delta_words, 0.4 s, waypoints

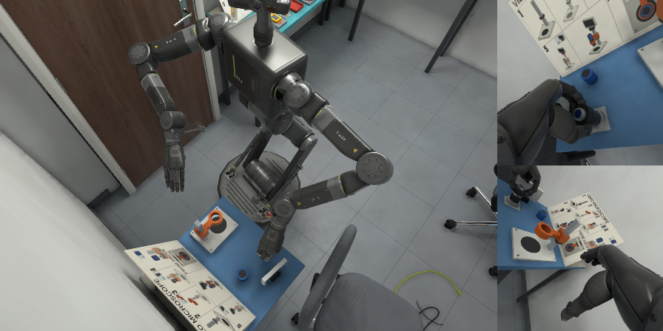R -288 1139 590, -11 94 -33, 17 -31 -94, 96, tips 15 -12 123, 21 106 124, 4 106 125, -13 107 122, -28 104 102. L 40 1229 348, 0 100 0, 45 0 89, 36, tips 16 -20 124, 24 -70 125, 7 -72 126, -10 -40 61, -21 -40 55. Base. Camera 2126, -2 87 49, 100 2 0

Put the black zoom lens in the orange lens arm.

R right 0t500500500r500500500 L left 24 up 61 away 14 ccw 3 close 15t504459485i497521493m499521492r500500497l500499497 B500500500
